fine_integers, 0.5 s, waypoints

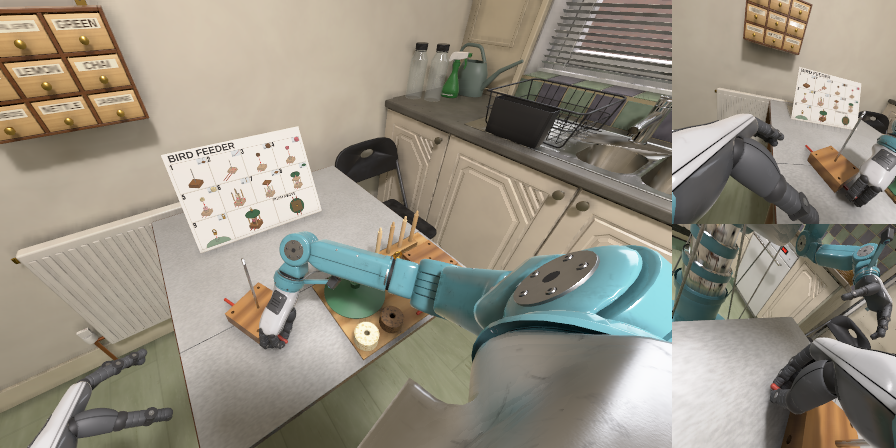R 430 -188 768, 0 0 -100, -19 98 0, 3, tips 15 37 124, 21 55 125, 5 56 125. L 453 32 895, 0 -82 -57, -100 0 0, 96, tips 15 12 123, 21 -106 124, 4 -106 125. Base. Head -45 41. Camera 130 -60 1368, 54 -54 -65, -70 -71 0
43020,-18819,76756,-2974,31244,41,341,1462,3740,12425,2054,5526,12533,473,5634,12475,45350,3220,89532,16455,-16399,8587,9600,1513,1201,12308,2121,-10567,12424,411,-10620,12530,0,0,0,-7822,7074

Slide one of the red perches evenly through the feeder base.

43013,-18830,76761,-2973,31241,40,806,1444,3463,12450,2065,5708,12531,470,5926,12501,45347,3219,89534,16454,-16398,8587,9600,1513,1199,12309,2121,-10566,12424,411,-10620,12530,-1,-1,0,-7804,7081
